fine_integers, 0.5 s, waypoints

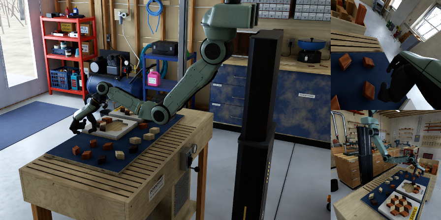R 746 68 80, 0 -1 -100, 78 62 0, 22, tips 22 27 129, 22 84 131, 8 52 89, -13 48 79. Base. Camera -304 1361 827, 39 -85 -36, -91 -41 0
74558,6770,7959,13577,28256,-125,2176,2172,2735,12914,2240,8420,13095,801,5223,8939,-1330,4842,7931,0,0,0

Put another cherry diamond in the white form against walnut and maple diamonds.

72934,15953,5669,7828,30382,1,2165,2176,2728,12915,2224,8424,13088,803,5200,8922,-1331,4844,7900,0,0,-2
